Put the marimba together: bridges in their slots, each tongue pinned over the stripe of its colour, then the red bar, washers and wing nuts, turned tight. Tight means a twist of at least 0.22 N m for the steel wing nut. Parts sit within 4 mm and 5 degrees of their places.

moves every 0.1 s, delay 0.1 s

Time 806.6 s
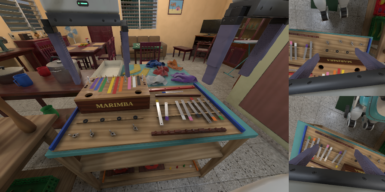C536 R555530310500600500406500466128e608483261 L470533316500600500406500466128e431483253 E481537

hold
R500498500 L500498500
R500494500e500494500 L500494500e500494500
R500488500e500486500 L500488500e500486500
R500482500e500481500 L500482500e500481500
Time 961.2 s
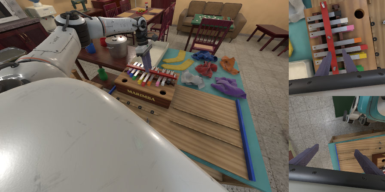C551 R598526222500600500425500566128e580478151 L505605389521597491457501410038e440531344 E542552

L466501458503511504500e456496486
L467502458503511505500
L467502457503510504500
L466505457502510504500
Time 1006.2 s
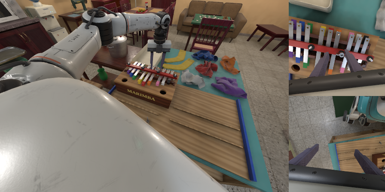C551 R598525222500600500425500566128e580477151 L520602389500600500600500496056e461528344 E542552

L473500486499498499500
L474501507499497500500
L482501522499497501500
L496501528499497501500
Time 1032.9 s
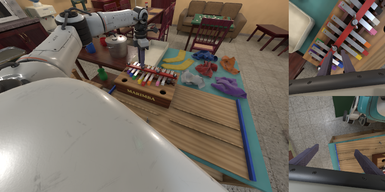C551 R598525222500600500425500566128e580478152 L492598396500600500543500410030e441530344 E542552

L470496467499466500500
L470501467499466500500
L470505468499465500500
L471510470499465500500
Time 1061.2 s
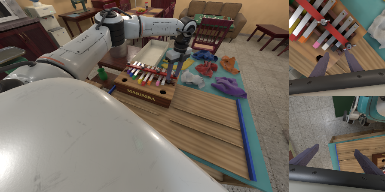C551 R598524222500600500425500566128e580478152 L541601369501600500587499549056e472529342 E542552

L492502528500497501500e506502498
L510501525500497500500
L527499513500497500500
L531500491501497500500
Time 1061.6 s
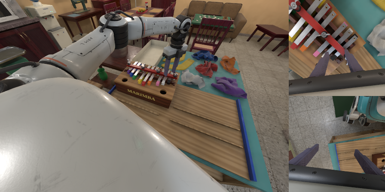C551 R598524222500600500425500566128e581478152 L542602378500600499586500552055e475530341 E542552

L526500471501498500500
L506500466500498499500
L486500473500498499500
L474501491500498500500
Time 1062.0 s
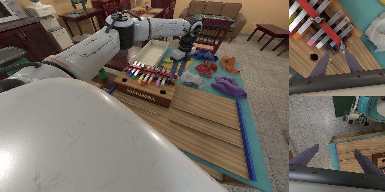C551 R598525222500600500425500566128e580477152 L547602368500600501583500555056e480530339 E542552

L473501508499498500500
L481500522499497500500
L491501528499497501500
L508501525500497501500
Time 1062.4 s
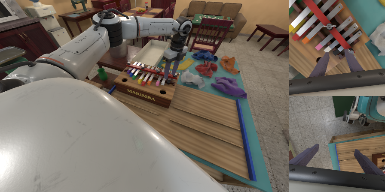C551 R598525222500600500425500566128e580478152 L539602373500600500581500558056e470529343 E542552

L525500514501497500500
L531500494501497500500
L528501475501498500500
L510501467500498499500
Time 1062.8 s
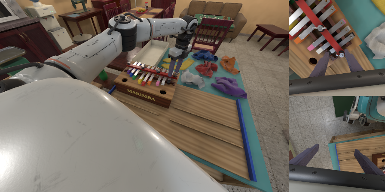C551 R598525222500600500425500566128e580478152 L548602375499600500579501562056e482531338 E542552

L488500471500498499500
L475500489500498500500
L473500506500497500500
L479500520499497500500
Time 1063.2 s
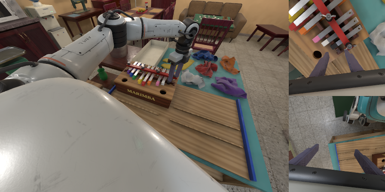C551 R598525222500600500425500566128e580478152 L543603367500600501577500564056e474530341 E542552

L488500527499497501500
L506501526500497501500
L523500517501498500500
L527500500
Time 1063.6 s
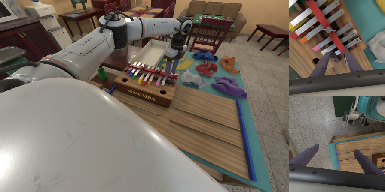C551 R598524222500600500425500566128e581478152 L542603376500600499574501567055e474531341 E542552

L525501487501499500485
L518504494
L511506507
L504505510
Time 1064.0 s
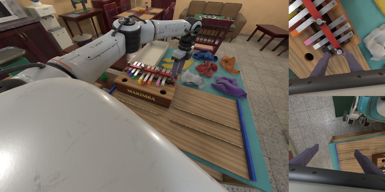C551 R598525222500600500425500566128e580478152 L550604375499600500573500568056e485532337 E542552

L501502504
hold
hold
hold
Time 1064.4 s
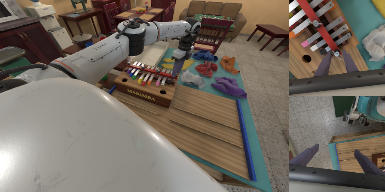C551 R598525222500600500425500566128e580478152 L551604377500600500573500568040e489533335 E542552

hold
L500500500500500500460
hold
hold
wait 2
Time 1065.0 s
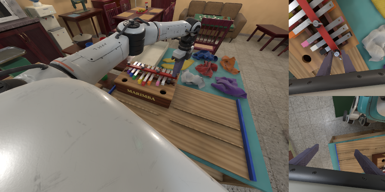C551 R598525222500600500425500566128e580478152 L551604377500600500573500568022e489533335 E542552

hold
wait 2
L500500500500510500500
L500500500500526500500
L500500500500537500500
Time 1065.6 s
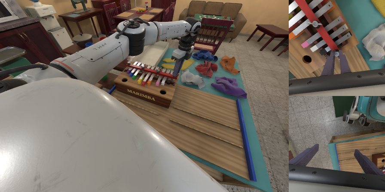C551 R598525222500600500425500566128e580478152 L551604377500600500577500563016e489533335 E542552

L500500500500541500500
L500500500500541500500
L500500500499541500500
L500500500499541500500
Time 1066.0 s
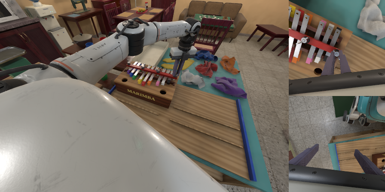C551 R598525222500600500425500566128e580478152 L551604377500600500600500509016e488533336 E542552

L501500500500541500500
L501500500500541500500
L501500500500541500500
L501500500500542500500
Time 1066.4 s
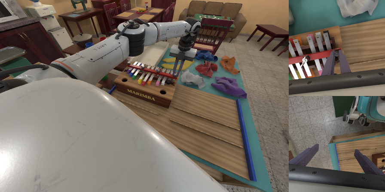C551 R598524222500600500425500566128e580478152 L551605377500600500586500449016e489534335 E542552

L501500500500542500500
L501500500500532500500
L501500500500516500500
hold
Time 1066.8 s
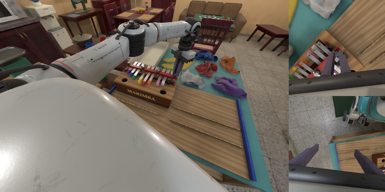C551 R598525222500600500425500566128e580478152 L551605377500600500546500411016e489534335 E542552

L500500500500498500500
L500500500500498500500
hold
hold
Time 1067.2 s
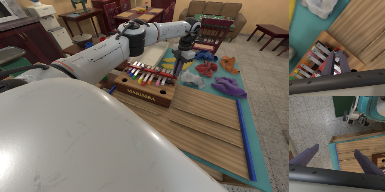C551 R598525222500600500425500566128e580478152 L551605377499600500544500410016e489534335 E542552

hold
L500500500500504500500
L500500500500508500500
L500500500500507500500
hold
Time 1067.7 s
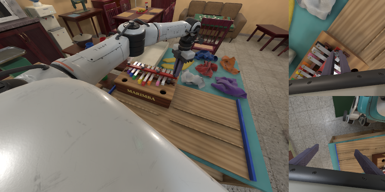C551 R598525222500600500425500566128e580478152 L551605377500600500539500408016e489534335 E542552

hold
L500500500500502500514
hold
hold
hold
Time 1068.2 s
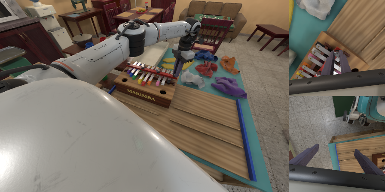C551 R598525222500600500425500566128e580478152 L551605377500600500538500407028e489534335 E542552

hold
hold
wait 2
L500489500
L500477499
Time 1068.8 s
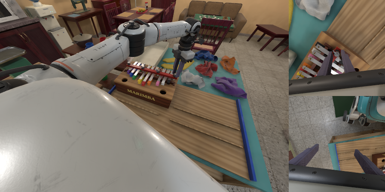C551 R598525222500600500425500566128e580478152 L551605377500600500537500407030e489534335 E542552

L497465493
L494458485500500500540
L489460474500500500540
L485467464500500500540
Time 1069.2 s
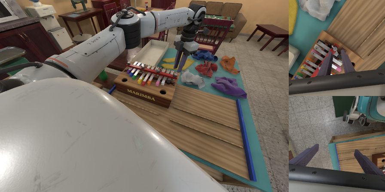C551 R598525222500600500425500566128e580478152 L550590374500600500537500407030e484527337 E542552

L484470460499500500540
L485472461499500501540
L487478469499499501540
L491484478499499501520
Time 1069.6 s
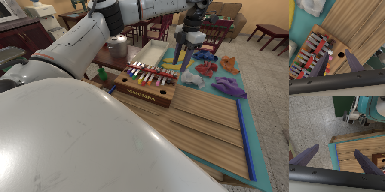C551 R598525222500600500425500566128e580478152 L543576358500600501536501407069e471519341 E542552

L496492488
hold
L500501500499500500500
hold
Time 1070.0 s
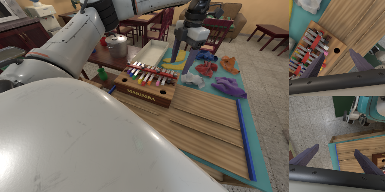C551 R598525222500600500425500566128e580478152 L541572352499600501537501407089e468517341 E542552

hold
hold
hold
hold
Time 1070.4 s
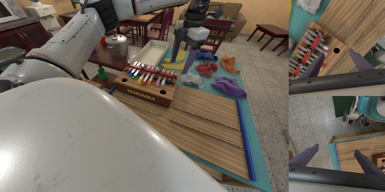C551 R598525222500600500425500566128e580478152 L541572352499600500537500407089e468517341 E542552

hold
hold
hold
hold
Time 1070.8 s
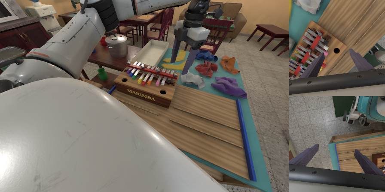C551 R598525222500600500425500566128e580478152 L541572352499600500537500407089e468517341 E542552

hold
hold
hold
hold
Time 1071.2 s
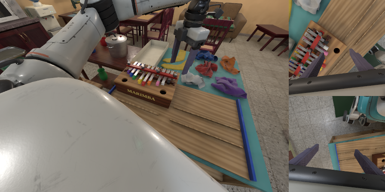C551 R598525222500600500425500566128e580478152 L541572352499600500537500407089e468517341 E542552

done
